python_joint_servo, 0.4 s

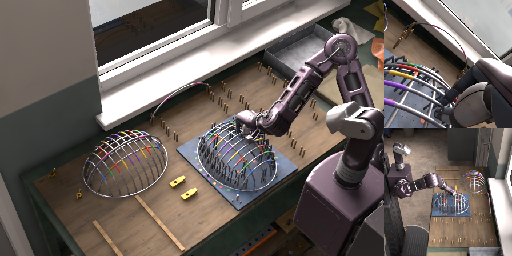R joints 129 22 -129 135 54 -72 128, 450 -49 128, 19 -1 -98, 98 -11 19, 0, tips 13 30 104, 14 45 106, 6 37 55, -8 34 50, -18 34 46. Torso joints 613. Base. Camera -252 757 1269, 52 -45 -73, -63 -78 3
arm.servo_j([2.243, 0.381, -2.259, 2.356, 0.935, -1.256, 2.228])
arm.gripper.move(0.000)
arm.move_thumb(0.013, 0.030, 0.104)
arm.move_index(0.014, 0.045, 0.106)
arm.move_middle(0.006, 0.037, 0.055)
arm.move_ring(-0.008, 0.034, 0.050)
arm.move_little(-0.018, 0.034, 0.046)
torso.move(0.613)
base.move(0.000, 0.000, 0.000)

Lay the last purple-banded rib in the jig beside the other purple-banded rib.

arm.servo_j([2.248, 0.384, -2.256, 2.357, 0.941, -1.255, 2.224])
arm.gripper.move(0.011)
arm.move_thumb(0.012, 0.022, 0.105)
arm.move_index(0.012, 0.058, 0.106)
arm.move_middle(0.006, 0.037, 0.059)
arm.move_ring(-0.008, 0.033, 0.053)
arm.move_little(-0.018, 0.034, 0.047)
